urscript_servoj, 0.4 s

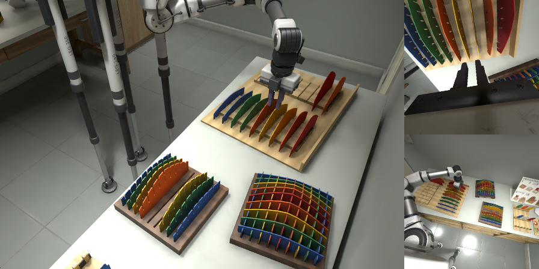R joints -43 103 91 100 78 87 39, 749 -67 993, 0 0 -100, 100 -9 0, 18. Torso joints 669. Base. Camera 965 -888 1631, -37 62 -69, 85 52 1
servoj([-0.7515, 1.7959, 1.5899, 1.7428, 1.3536, 1.5121, 0.6821])
rq_move(213)
set_torso([0.669])
set_base([0.000, 0.000, 0.0000])

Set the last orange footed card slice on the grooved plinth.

servoj([-0.8530, 1.7747, 1.6025, 1.5919, 1.3717, 1.5345, 0.9317])
